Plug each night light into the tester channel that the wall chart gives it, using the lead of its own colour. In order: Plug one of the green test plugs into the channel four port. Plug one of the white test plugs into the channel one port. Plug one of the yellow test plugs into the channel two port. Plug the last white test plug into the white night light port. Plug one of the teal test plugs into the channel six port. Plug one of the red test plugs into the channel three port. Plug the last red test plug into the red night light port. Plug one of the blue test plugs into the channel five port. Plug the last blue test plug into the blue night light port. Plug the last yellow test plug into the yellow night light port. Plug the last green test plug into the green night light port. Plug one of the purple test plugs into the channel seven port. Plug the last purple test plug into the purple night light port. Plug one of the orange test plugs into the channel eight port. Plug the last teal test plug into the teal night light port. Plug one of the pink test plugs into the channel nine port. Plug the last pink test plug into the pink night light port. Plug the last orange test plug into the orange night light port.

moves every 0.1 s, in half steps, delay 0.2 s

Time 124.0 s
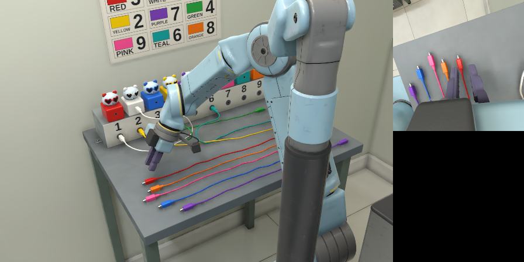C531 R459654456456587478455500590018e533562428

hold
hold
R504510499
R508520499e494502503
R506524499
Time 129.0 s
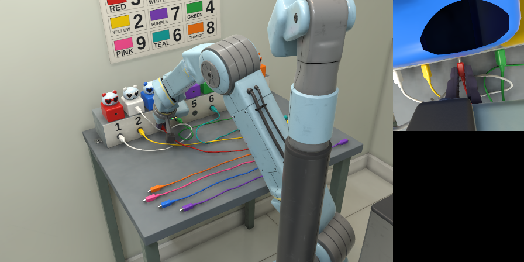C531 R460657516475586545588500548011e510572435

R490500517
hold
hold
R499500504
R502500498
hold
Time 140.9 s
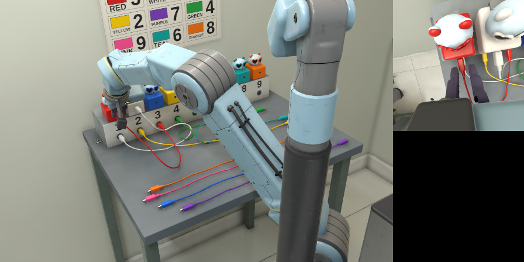C531 R431634500475587543587500550018e498574420

R539506428500456500500
R542514424500450500500
R542518426500448498500
R542520426500450500500
R544522423500450500500
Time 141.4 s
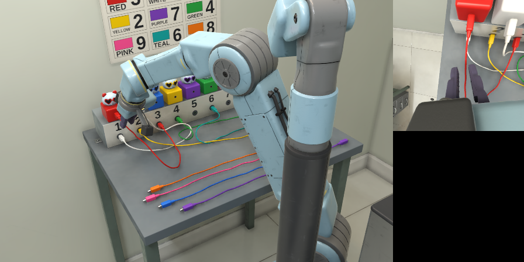C531 R441635482461587531562500578018e515564416

R544524423500450500500
R544526423498448500500
R546526423498448500500
R545524427500450500500
R542526426500450500500
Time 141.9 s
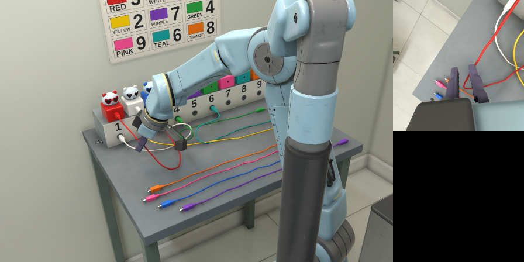C531 R454641461451587509519500598018e532558412

R543528428500448500500
R545530427500448500500
R543534430498450500500
R536534439498456500500
R528534452500466500500
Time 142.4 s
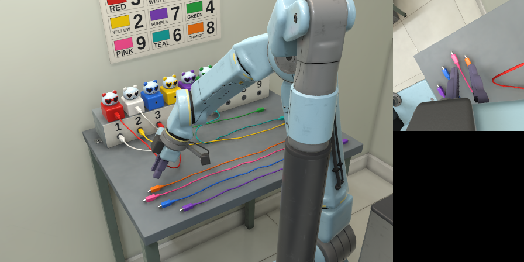C531 R466649441452587487472499596018e540556408

R518532471500480500500
R509530489500490498500
R502520498
R500508498500500500500
hold
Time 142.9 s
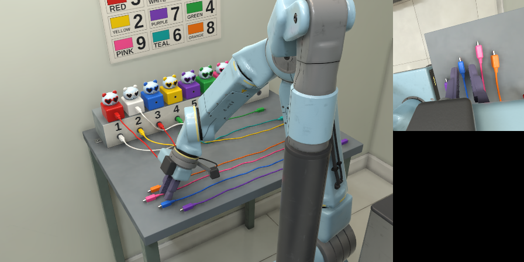C531 R472658432457587476451500587018e539556409

hold
R502508500
R504518497
R502522498
R500518500
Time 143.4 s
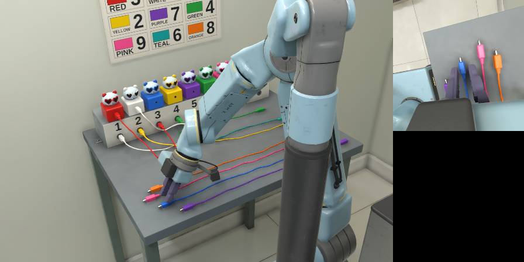C531 R472659432457587476452500587018e539556410

R500512502
R500508500500500500482
hold
hold
hold
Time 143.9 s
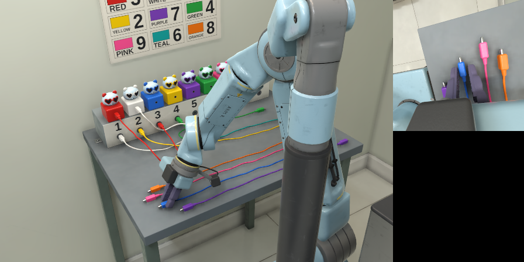C531 R472663432457587476452500588014e536557413

R500498500
R502484502
R503468510500504500500
R512454531500518500500
R519446554500532500500
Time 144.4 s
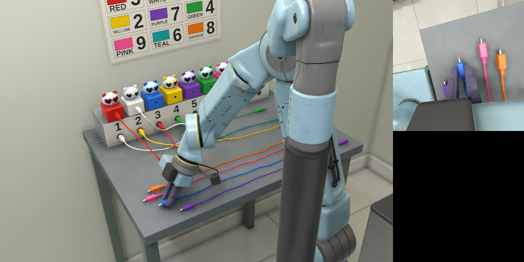C531 R472661432456587476452500588011e537557412

R526448571500542500500
R526456585500546500500
R527466595500550500500
R528478599500550500500
R526488601500548500500
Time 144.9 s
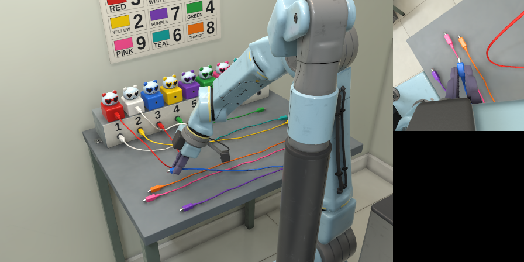C531 R478648450451587493485500599011e545555405

R527494605500550500500
R525498606500550500500
R525500606500548500500
R525502606500548500500
R525502608502550500500e469514541
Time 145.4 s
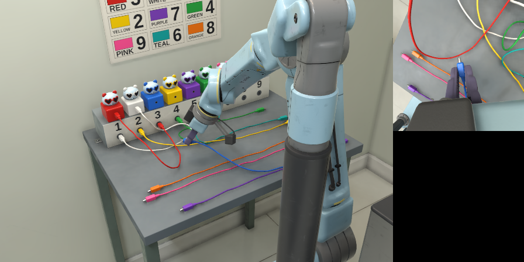C531 R484645478452587515530501595011e543556411

R523504606502548500500
R518506602500546498500
R521508608500548498500
R519510606502548500500
R515512597502542500500
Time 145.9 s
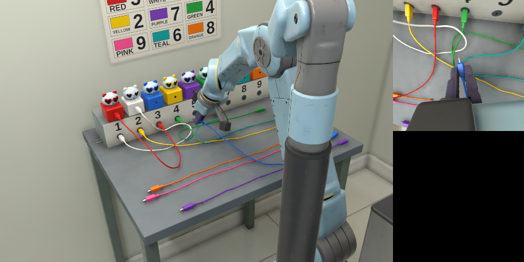C531 R490646507464587534569501572011e535560423

R507514584502532500500
R497516555500518500500
R494516533500508500500
R494510515
hold
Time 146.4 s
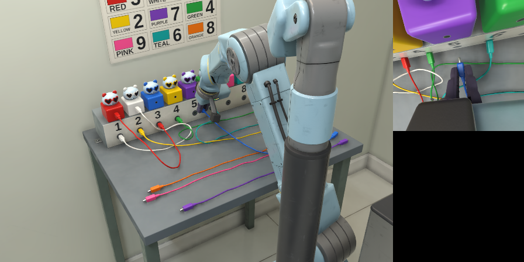C531 R492650528476587543587500549011e524568436

hold
hold
R496508499502500502500
R494516497502502502500
R494522501
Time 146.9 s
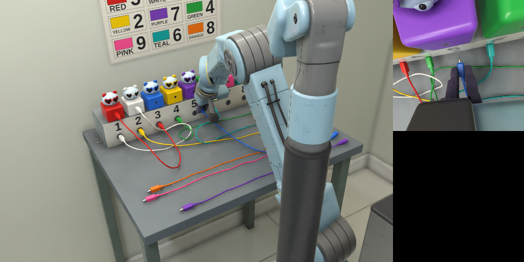C531 R491651530476587544587500549011e522569438

R495524505
R495522509
R495516509
R493508511
R492502513
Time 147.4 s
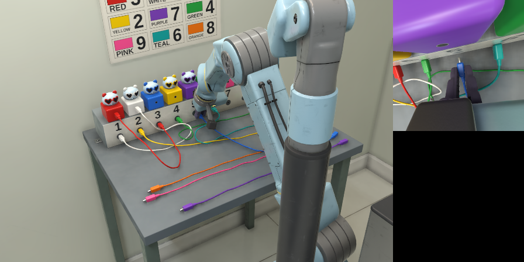C531 R490656530476586544588500548011e521571441

R492500515
R492500517
R491500519
R491500519
R492500515
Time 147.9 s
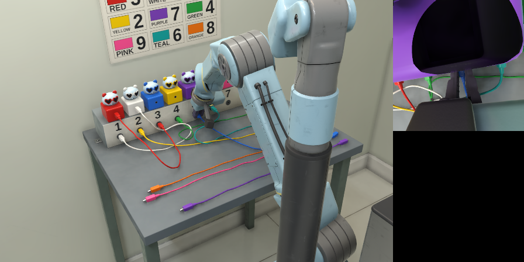C531 R488657533476587544588500548011e519573443

R496500513504500501500
hold
hold
R499500504
R502500498
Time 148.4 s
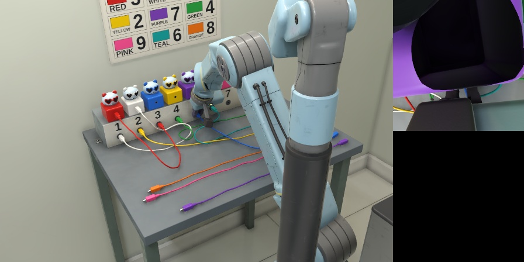C531 R487657534476587543588501548011e519574444

hold
R502500498
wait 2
R502500498500500500510
R502500498500500500507
hold
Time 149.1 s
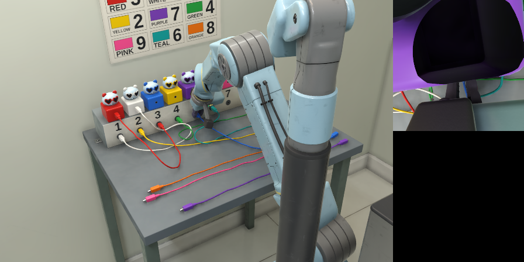C531 R487657534475586545588500548011e519573444

R502500500
R503492495
R507476489
R522464481500506500500
R547464475500516500500
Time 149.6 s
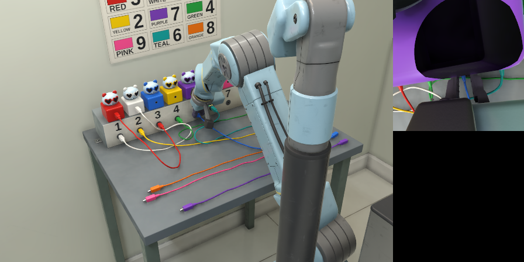C531 R488657534475586545588500548018e520573443

R575470472500528500500
R597476471500536498500
R609484473498542498500
R615488472498544500500
R617490470500544500500e508484467
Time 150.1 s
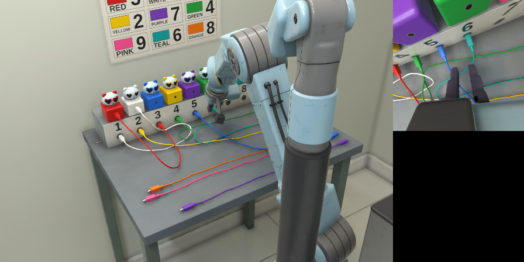C531 R503648527484586549595500531018e524566432

R619492470500544500500
R617494472500544498500
R619494472498544498500
R613494472498544500500
R617496472500544500500
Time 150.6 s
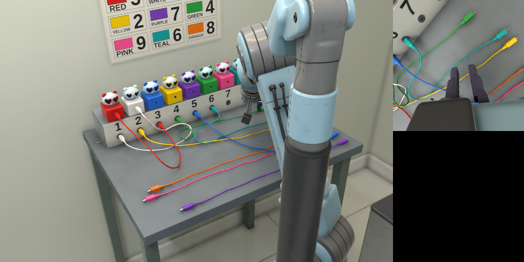C531 R535646520505586551599501490018e527561424

R619500472500544498500
R619506472500544498500
R617514472500544500500
R615526470498542500500
R601538474498536500500
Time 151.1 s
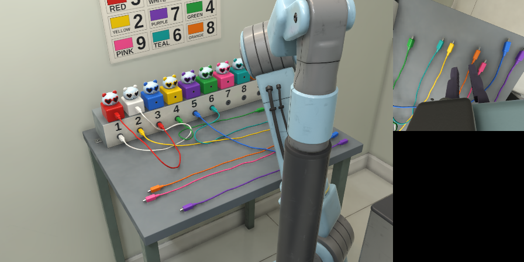C531 R566645512524586544587501451018e529561424

R584544478500530498500
R556542484500522498500
R529536492500512500500
R510524499
R502510500
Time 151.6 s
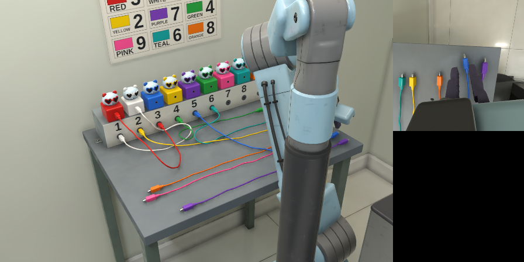C531 R591655506537587534568500427018e531565436

hold
hold
R496500501496502503500
R494502501495504505500
R494502501493504507500
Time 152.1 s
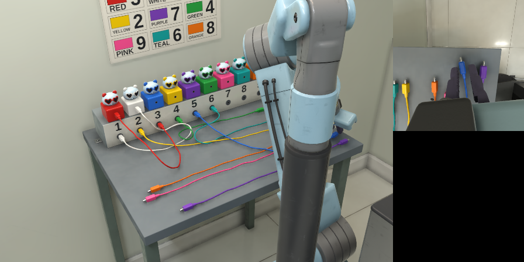C531 R592658506537587534567500425018e532566438

R498502498
R500510498496502503500
R500518500
R500518502
R500516500
